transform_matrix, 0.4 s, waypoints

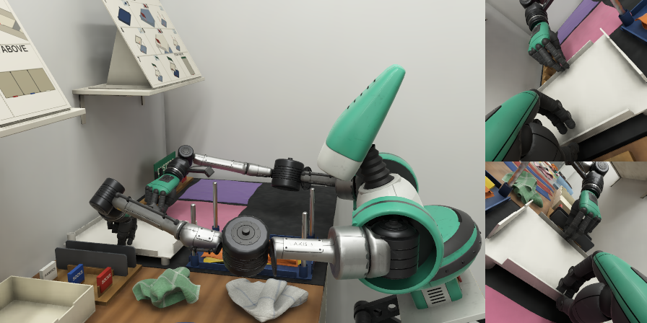R 760 -101 37, 18 30 -94, 13 94 33, 0, tips 15 41 124, 23 53 125, 6 54 125, -10 43 56, -22 42 51. L 767 106 46, 20 -15 -97, -11 98 -17, 19, tips 15 -30 124, 23 -64 126, 6 -64 126, -10 -40 66, -21 -39 60. Base. Camera 219 1161 556, 21 -94 -25, -98 -22 0
right matrix: -0.975 0.126 0.183 0.760 0.177 0.937 0.301 -0.101 -0.133 0.326 -0.936 0.037; gripper: 0.000; thumb: 0.015 0.041 0.124; index: 0.023 0.053 0.125; middle: 0.006 0.054 0.125; ring: -0.010 0.043 0.056; little: -0.022 0.042 0.051
left matrix: -0.974 -0.114 0.197 0.767 -0.144 0.979 -0.146 0.106 -0.176 -0.170 -0.969 0.046; gripper: 0.019; thumb: 0.015 -0.030 0.124; index: 0.023 -0.064 0.126; middle: 0.006 -0.064 0.126; ring: -0.010 -0.040 0.066; little: -0.021 -0.039 0.060
base: 0.000 0.000 0.000

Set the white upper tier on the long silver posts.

right matrix: -0.974 0.127 0.186 0.760 0.180 0.937 0.300 -0.101 -0.136 0.326 -0.935 0.037; thumb: 0.019 0.070 0.109; index: 0.022 0.045 0.122; middle: 0.005 0.036 0.113
left matrix: -0.976 -0.116 0.185 0.766 -0.145 0.978 -0.151 0.108 -0.163 -0.175 -0.971 0.037; gripper: 0.018; thumb: 0.015 -0.030 0.125; index: 0.023 -0.063 0.126; middle: 0.006 -0.063 0.126
